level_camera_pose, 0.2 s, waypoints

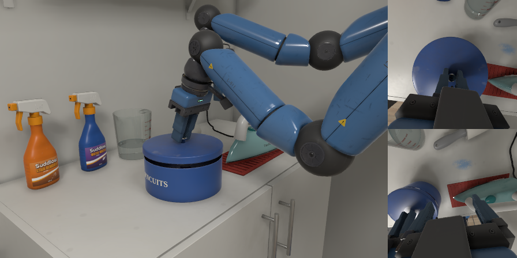R 39 164 927, 0 100 0, 65 0 76, 94. L -32 223 762, -26 94 22, 65 0 76, 20. Camera 1217, 0 26 96, 100 1 0
R510541482500600500565500576094 L492556440474594522565500576020

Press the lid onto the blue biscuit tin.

L492556440474594522565500576011
